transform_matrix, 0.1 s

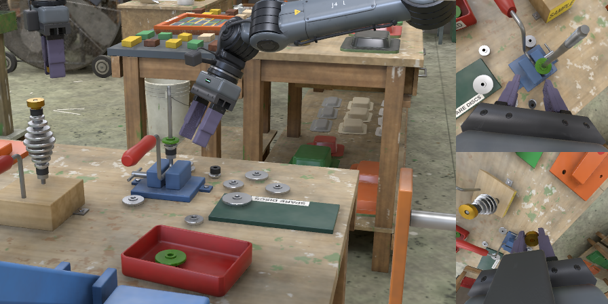R 345 -303 232, 0 0 -100, -73 -68 0, 27. L 298 -40 105, 36 -36 -86, -71 -70 0, 49. Base. Camera 1508 345 513, -91 -24 -33, -25 97 0
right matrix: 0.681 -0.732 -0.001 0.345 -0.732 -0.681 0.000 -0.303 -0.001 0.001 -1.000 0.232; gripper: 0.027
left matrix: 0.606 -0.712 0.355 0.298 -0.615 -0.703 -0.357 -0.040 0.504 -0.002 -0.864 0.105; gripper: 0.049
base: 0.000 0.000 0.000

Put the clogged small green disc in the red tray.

right matrix: 0.681 -0.732 -0.001 0.346 -0.732 -0.681 0.001 -0.303 -0.002 0.000 -1.000 0.232; gripper: 0.000
left matrix: 0.608 -0.711 0.353 0.310 -0.616 -0.703 -0.356 -0.071 0.501 -0.001 -0.865 0.113
